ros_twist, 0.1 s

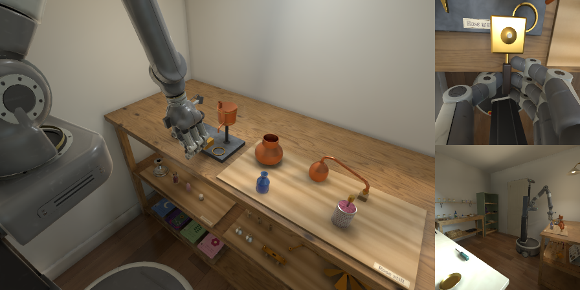R 452 -56 86, 9 -11 -99, -20 -97 9, 8, tips 0 -18 176, 30 13 178, 0 13 178, -30 13 178. Camera -56 -449 572, 70 39 -60, 48 -87 -1

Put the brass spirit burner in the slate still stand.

twist: {linear: {x: 0.036, y: 0.219, z: -0.013}, angular: {x: 0.00, y: 0.00, z: 0.00}}
gripper: {position: 0.000}
thumb: {thumb_x: 0.000, thumb_y: 0.000, thumb_z: 0.000}
index: {index_x: 0.000, index_y: 0.000, index_z: 0.000}
middle: {middle_x: 0.000, middle_y: 0.000, middle_z: 0.000}
ring: {ring_x: 0.000, ring_y: 0.000, ring_z: 0.000}
